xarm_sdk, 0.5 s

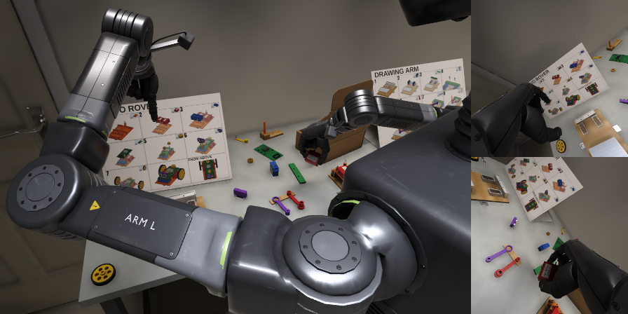R 411 -187 142, 4 -5 -100, 97 24 2, 22, tips 15 20 124, 16 70 125, 6 45 63, -10 42 56, -22 42 51. L 568 211 360, 0 2 -100, -96 27 0, 37, tips 15 -11 124, 15 -83 125, 6 -43 74, -10 -40 66, -21 -39 59. Base. Camera -94 386 667, 70 -42 -57, -54 -84 -4
right.set_servo_cartesian([411.0, -187.3, 142.2, 178.8, 3.5, 103.9])
right.set_gripper_position(198)
right.move_thumb(14.9, 19.8, 124.3)
right.move_index(15.7, 69.7, 125.2)
right.move_middle(6.5, 44.6, 62.5)
right.move_ring(-10.1, 42.4, 56.0)
right.move_little(-22.0, 41.7, 50.9)
left.set_servo_cartesian([567.8, 210.8, 360.0, 179.9, 1.2, -105.7])
left.set_gripper_position(331)
left.move_thumb(14.7, -10.9, 124.3)
left.move_index(14.6, -83.1, 125.1)
left.move_middle(6.5, -43.3, 74.4)
left.move_ring(-10.0, -39.9, 65.7)
left.move_little(-21.2, -39.2, 59.5)
base.move(0.0, 0.0, 0.0)

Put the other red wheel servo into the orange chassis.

right.set_servo_cartesian([381.3, -317.3, 117.4, 178.9, -25.3, 82.0])
right.set_gripper_position(60)
right.move_thumb(16.2, 38.2, 120.4)
right.move_index(17.7, 52.6, 120.4)
right.move_middle(6.5, 44.6, 62.4)
right.move_ring(-10.6, 41.9, 56.7)
right.move_little(-21.4, 41.3, 51.2)
left.set_servo_cartesian([566.8, 209.6, 360.8, 179.9, 1.2, -105.7])
left.set_gripper_position(332)
left.move_thumb(14.7, -10.6, 124.3)
left.move_index(14.7, -83.3, 125.1)
left.move_middle(6.5, -43.4, 73.8)
left.move_ring(-10.1, -40.0, 65.8)
left.move_little(-21.4, -39.6, 59.1)
base.move(0.1, 0.1, 0.0)
